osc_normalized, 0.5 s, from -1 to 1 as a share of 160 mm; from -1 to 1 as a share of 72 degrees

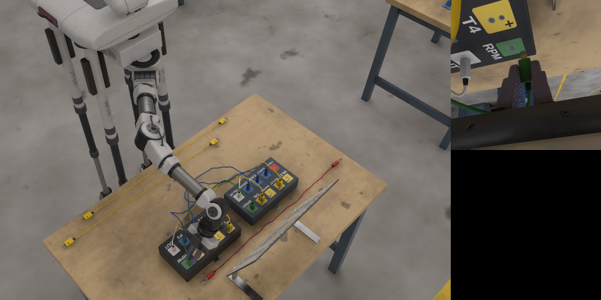R 888 -345 109, 1 -58 -82, 100 0 1, 15. Base. Camera 1511 -815 1649, -45 45 -77, 70 71 1

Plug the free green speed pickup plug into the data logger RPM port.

[-0.064, -0.001, 0.002, 0.000, 0.000, 0.000, 1.00, 0.000, 0.000, 0.000]
